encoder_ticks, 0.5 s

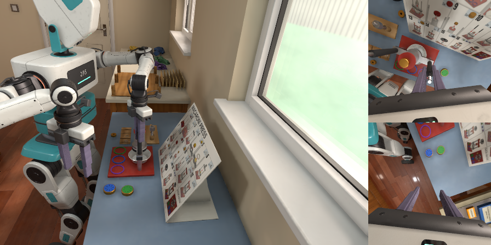R joints 107 84 -86 120 -78 107 -42, 339 -390 268, 0 0 -100, 98 -19 0, 68. L joints 102 0 -97 81 -77 85 129, 427 -69 199, 0 0 -100, 76 -65 0, 18. Torso joints 375. Base. Camera 728 -897 786, -11 86 -49, 98 18 9
3264,3004,1066,3408,1158,3263,1572,68,3208,2048,939,2969,1172,3010,3518,18,375,0,0,2048

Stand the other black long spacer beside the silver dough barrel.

3264,3004,1067,3408,1158,3263,1573,68,3207,2049,938,2971,1171,3009,3518,32,375,0,0,2048
